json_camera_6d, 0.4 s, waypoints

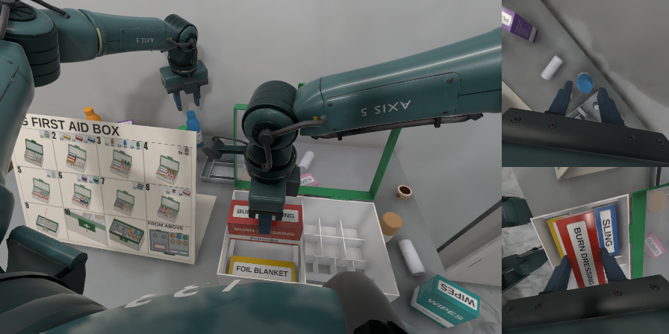R 26 82 430, 0 68 74, 11 -73 67, 48. L -183 -185 708, -14 51 85, 87 -35 35, 42. Base. Head 21 47. Camera 553, 0 -68 -73
{"right": {"position": [0.026, 0.082, 0.430], "rotation": [-0.994, -0.077, 0.073, 0.106, -0.733, 0.671], "gripper": 0.048}, "left": {"position": [-0.183, -0.185, 0.708], "rotation": [-0.478, -0.787, 0.390, 0.868, -0.354, 0.349], "gripper": 0.042}, "base": [0.000, 0.000, 0.000], "head": [0.366, 0.822]}

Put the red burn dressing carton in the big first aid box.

{"right": {"position": [0.028, 0.118, 0.473], "rotation": [-0.994, -0.073, 0.080, 0.108, -0.734, 0.671], "gripper": 0.044}, "left": {"position": [-0.179, -0.162, 0.735], "rotation": [-0.489, -0.781, 0.388, 0.862, -0.364, 0.354], "gripper": 0.042}, "base": [0.000, 0.000, 0.000], "head": [0.365, 0.822]}
